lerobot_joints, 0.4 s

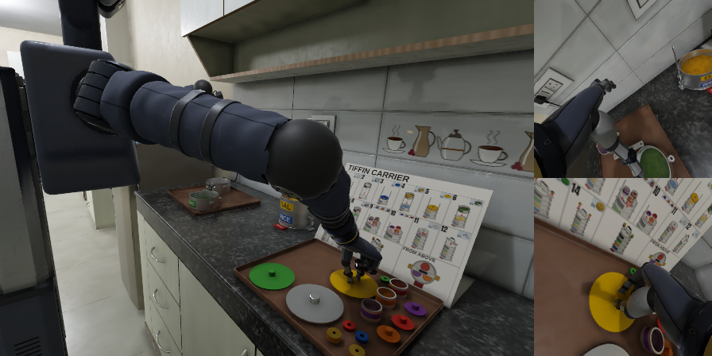R joints 66 67 -98 95 36 -42 74, 547 -409 25, 0 0 -100, 96 -27 0, 4, tips 15 32 124, 16 58 126, 6 44 68, -10 40 60, -21 40 54. L joints 76 57 -59 112 60 -84 47, 567 252 317, 4 0 -100, -100 3 -4, 96, tips 15 36 106, 21 -130 107, 4 -131 108, -12 -131 104, -31 -125 83. Torso joints 797. Base. Camera -26 -742 426, 61 76 -23, 78 -62 4
{"right_j1.pos": 66.1, "right_j2.pos": 66.7, "right_j3.pos": -98.2, "right_j4.pos": 94.6, "right_j5.pos": 35.6, "right_j6.pos": -42.3, "right_j7.pos": 74.3, "right_grip.pos": 4, "right_thumb_x.pos": 15.0, "right_thumb_y.pos": 32.5, "right_thumb_z.pos": 124.2, "right_index_x.pos": 16.0, "right_index_y.pos": 58.2, "right_index_z.pos": 125.6, "right_middle_x.pos": 6.4, "right_middle_y.pos": 43.7, "right_middle_z.pos": 67.9, "right_ring_x.pos": -9.7, "right_ring_y.pos": 39.8, "right_ring_z.pos": 59.6, "right_little_x.pos": -20.9, "right_little_y.pos": 39.7, "right_little_z.pos": 53.8, "left_j1.pos": 75.8, "left_j2.pos": 56.5, "left_j3.pos": -59.1, "left_j4.pos": 111.6, "left_j5.pos": 59.8, "left_j6.pos": -83.9, "left_j7.pos": 47.2, "left_grip.pos": 100, "left_thumb_x.pos": 15.1, "left_thumb_y.pos": 36.2, "left_thumb_z.pos": 106.3, "left_index_x.pos": 20.8, "left_index_y.pos": -130.1, "left_index_z.pos": 107.1, "left_middle_x.pos": 4.4, "left_middle_y.pos": -130.9, "left_middle_z.pos": 107.7, "left_ring_x.pos": -12.4, "left_ring_y.pos": -130.8, "left_ring_z.pos": 104.2, "left_little_x.pos": -31.1, "left_little_y.pos": -124.8, "left_little_z.pos": 83.3, "t1.pos": 797.4, "forward.pos": 0.0, "left.pos": 0.0, "turn_left.pos": 0.0}

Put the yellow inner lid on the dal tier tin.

{"right_j1.pos": 73.8, "right_j2.pos": 70.5, "right_j3.pos": -97.9, "right_j4.pos": 101.8, "right_j5.pos": 42.7, "right_j6.pos": -48.2, "right_j7.pos": 67.8, "right_grip.pos": 0, "right_thumb_x.pos": 19.0, "right_thumb_y.pos": 63.2, "right_thumb_z.pos": 110.7, "right_index_x.pos": 21.5, "right_index_y.pos": 28.9, "right_index_z.pos": 110.5, "right_middle_x.pos": 6.4, "right_middle_y.pos": 43.8, "right_middle_z.pos": 64.0, "right_ring_x.pos": -9.8, "right_ring_y.pos": 40.3, "right_ring_z.pos": 57.8, "right_little_x.pos": -21.0, "right_little_y.pos": 40.3, "right_little_z.pos": 51.6, "left_j1.pos": 75.6, "left_j2.pos": 56.6, "left_j3.pos": -59.1, "left_j4.pos": 111.6, "left_j5.pos": 59.7, "left_j6.pos": -83.7, "left_j7.pos": 47.2, "left_grip.pos": 100, "left_thumb_x.pos": 15.3, "left_thumb_y.pos": 36.1, "left_thumb_z.pos": 106.4, "left_index_x.pos": 20.7, "left_index_y.pos": -130.0, "left_index_z.pos": 107.2, "left_middle_x.pos": 4.5, "left_middle_y.pos": -130.9, "left_middle_z.pos": 107.7, "left_ring_x.pos": -12.4, "left_ring_y.pos": -131.2, "left_ring_z.pos": 104.0, "left_little_x.pos": -31.1, "left_little_y.pos": -124.9, "left_little_z.pos": 83.3, "t1.pos": 798.9, "forward.pos": 0.0, "left.pos": 0.0, "turn_left.pos": 0.0}
